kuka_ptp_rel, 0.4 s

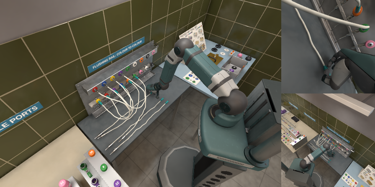R joints 39 67 104 -32 -28, 481 -342 7, -9 -29 -95, 96 -29 0, 2, tips 18 35 106, 18 60 108, 6 43 74. Torso joints 790. Base. Camera 335 516 983, 18 -63 -75, -96 -28 1

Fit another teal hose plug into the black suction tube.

PTP_REL {A1 -0.61, A2 0.61, A3 -2.71, A4 2.11, A5 -0.12}
GRIP(4.9)
SET_thumb({thumb_x -0.8, thumb_y -1.0, thumb_z 0.2})
